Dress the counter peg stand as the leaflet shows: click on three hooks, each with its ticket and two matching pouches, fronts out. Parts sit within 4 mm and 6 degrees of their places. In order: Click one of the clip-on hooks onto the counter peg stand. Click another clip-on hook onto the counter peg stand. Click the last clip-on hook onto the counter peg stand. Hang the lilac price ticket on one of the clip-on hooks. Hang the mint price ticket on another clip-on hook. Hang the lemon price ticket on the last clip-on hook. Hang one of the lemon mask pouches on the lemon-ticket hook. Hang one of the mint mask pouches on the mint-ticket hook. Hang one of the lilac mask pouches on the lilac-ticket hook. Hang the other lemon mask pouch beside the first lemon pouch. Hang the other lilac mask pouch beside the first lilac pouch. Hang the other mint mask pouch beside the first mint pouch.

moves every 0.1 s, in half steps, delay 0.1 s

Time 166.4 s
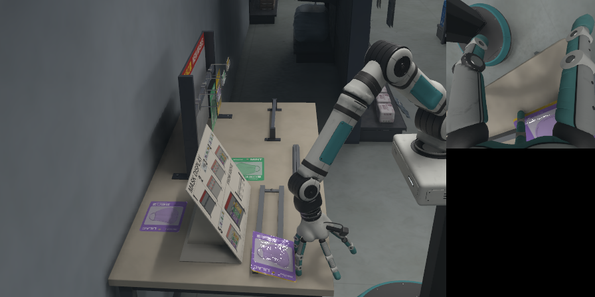C529 R565752545524597498403524508158t500410647i608465633m553573647r448573646l387464629e610617582

R464466509500500507500
R430482516501500513500
R413488519501500516500
R413488519501500516500
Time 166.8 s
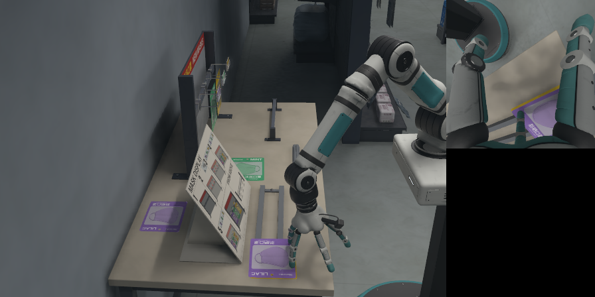C529 R552747548517599498402517508158t500410647i608465633m553573647r447573646l387464629e608617585

R416488518503500517500
R414488520502500518500
R413490519502500518500
R420490516501500516500
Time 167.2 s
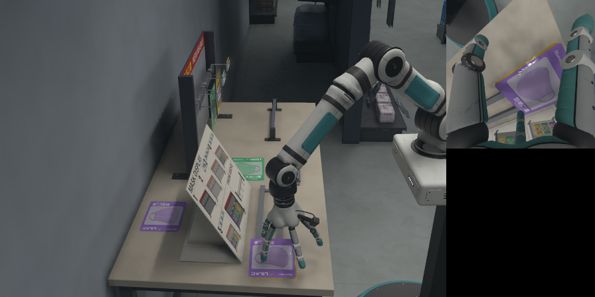C529 R532745551505600500400505508158t500410647i608465633m553573647r447573646l387464629e603621586

R453494511500500510500
R487496505
hold
R502496501
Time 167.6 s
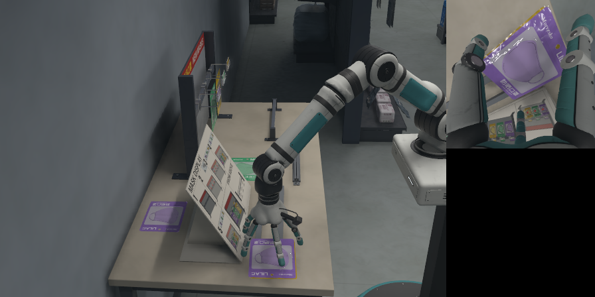C529 R526745553501600500400501508158t500410647i608465633m553573647r447573646l387464629e602623587

hold
hold
R503498502
R503498502
hold
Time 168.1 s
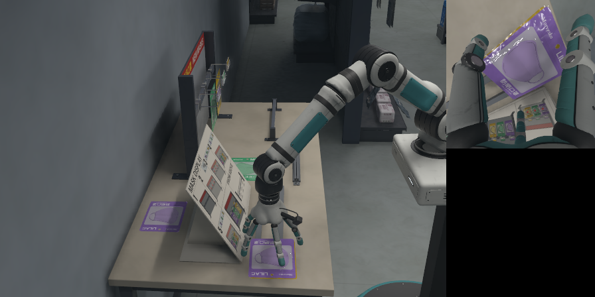C529 R526745553500600500400500508158t500410647i608465633m553573647r447573646l387464629e602623587

hold
R503514500
R502530497502502501500
R501536498
R501530498
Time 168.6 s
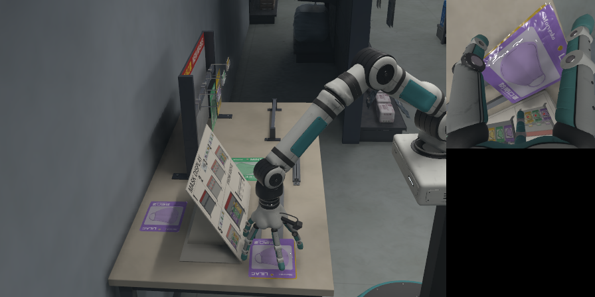C529 R526751552500600501400500509158t500410647i608465633m553573647r447573646l387464629e600626585

R502524501499500502500
R502520501
R503514502
R502508501
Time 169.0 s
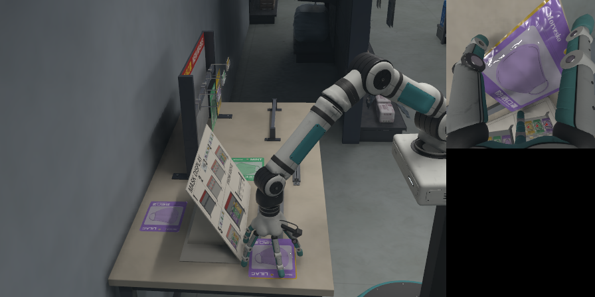C529 R526755552500600500400500509158t500410647i608465633m553573647r447573646l387464629e598628585

R502502501
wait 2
Rt500504500m498497500r502497500
Rt500507500m496494500r504494500
Rt500510500m495492500r506492500
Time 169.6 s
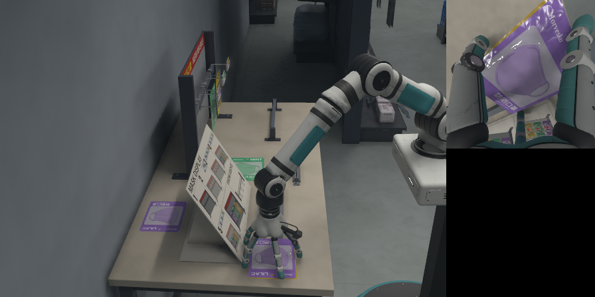C529 R525756552500600500400500509153t500415647i608465633m549568647r450568647l387464629e598629584

Rt500506500m499499500r501499500
Rt500499500i503499497m500501500r500500501l501500501
Ri502499498m500500501r500499501l502500502
Rt500499500m499498500
